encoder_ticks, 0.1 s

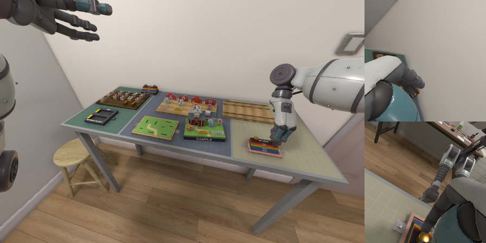R joints 132 47 -107 83 123 -108 -134, 700 -318 49, -1 -1 -100, -99 16 1, 6, tips 21 39 153, 24 76 154, 9 54 89. L joints 86 48 -2 136 48 -104 133, 657 300 446, 76 -62 -21, -54 -77 33, 119, tips 21 14 152, 30 -130 154, 6 -130 154. Torso joints 333. Base. Camera 250 13 455, 78 11 -62, 14 -99 0
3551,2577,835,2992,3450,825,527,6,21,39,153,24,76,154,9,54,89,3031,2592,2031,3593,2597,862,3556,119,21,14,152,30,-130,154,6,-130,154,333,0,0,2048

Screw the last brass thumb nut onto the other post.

3549,2623,841,2993,3525,931,731,0,21,42,152,24,74,154,9,54,86,3033,2592,2030,3593,2598,861,3557,119,21,13,152,30,-130,154,6,-130,154,333,0,0,2048
